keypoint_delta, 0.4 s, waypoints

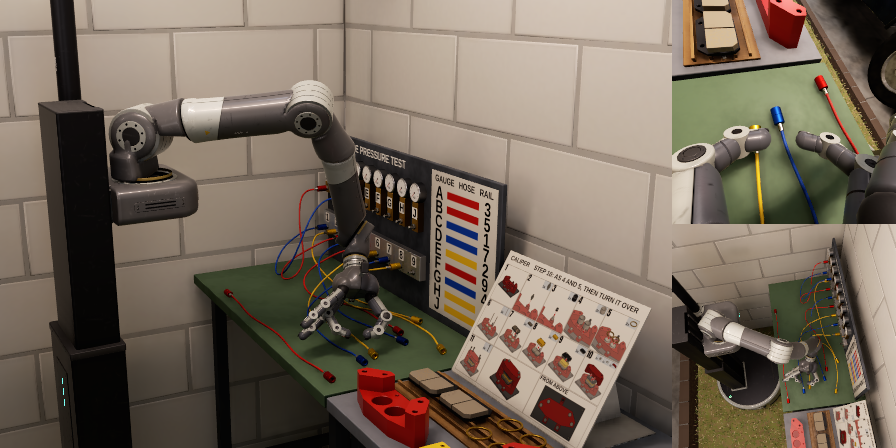R 44 780 1914, 0 70 -71, -99 -12 -12, 28, tips 0 -27 158, 30 125 157, 0 24 160, -30 123 159. Base. Camera 830, 0 26 97, 100 1 0

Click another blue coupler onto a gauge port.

R502502495502500499493500500t500500500i500500500m500500500r500502498 B500500500
